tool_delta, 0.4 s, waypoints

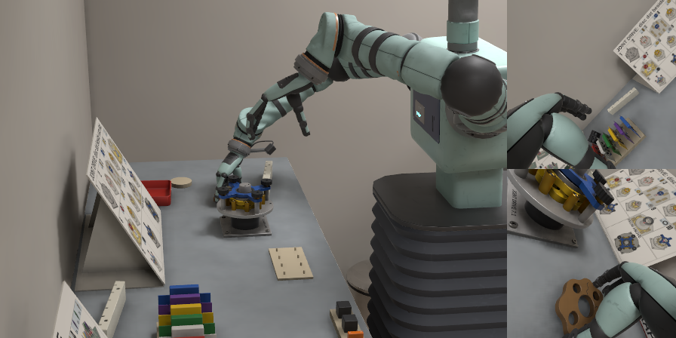R -65 838 2119, -1 100 0, -70 0 -71, 48, tips 13 -2 105, 13 80 105, 5 37 54. L 48 455 1464, 0 100 0, 99 0 11, 81, tips 13 10 103, 18 -89 104, 3 -90 105. Base. Camera 859, 0 34 94, 100 0 0

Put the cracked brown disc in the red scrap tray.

R500500470499501500485t500509501i500490501m500501499 L500500500500500500500 B500500500
